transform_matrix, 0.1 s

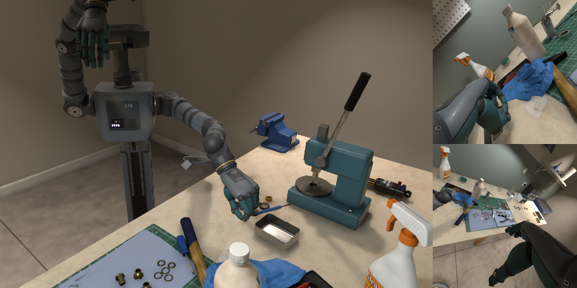R 383 13 455, 0 0 -100, 100 0 0, 96, tips 15 -12 123, 21 106 124, 4 106 125, -13 107 122, -28 104 102. L 666 387 88, 18 18 -97, -86 -44 -25, 0, tips 17 -39 106, 19 -51 108, 7 -44 67, -10 -42 60, -21 -40 54. Camera 1330 240 619, -90 10 -42, 10 99 2
right matrix: 0.001 1.000 -0.001 0.383 1.000 -0.001 -0.002 0.013 -0.002 -0.001 -1.000 0.455; gripper: 0.096; thumb: 0.015 -0.012 0.123; index: 0.021 0.106 0.124; middle: 0.004 0.106 0.125; ring: -0.013 0.107 0.122; little: -0.028 0.104 0.102
left matrix: 0.472 -0.862 0.185 0.666 -0.879 -0.443 0.179 0.387 -0.072 -0.247 -0.966 0.088; gripper: 0.000; thumb: 0.017 -0.039 0.106; index: 0.019 -0.051 0.108; middle: 0.007 -0.044 0.067; ring: -0.010 -0.042 0.060; little: -0.021 -0.040 0.054

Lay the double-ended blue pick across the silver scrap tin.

right matrix: 0.000 1.000 0.000 0.383 1.000 0.000 0.000 0.013 0.000 0.000 -1.000 0.455
left matrix: 0.606 -0.775 0.183 0.668 -0.794 -0.570 0.212 0.413 -0.060 -0.273 -0.960 0.076; thumb: 0.018 -0.046 0.103; index: 0.020 -0.044 0.104; middle: 0.007 -0.044 0.066; ring: -0.010 -0.042 0.059
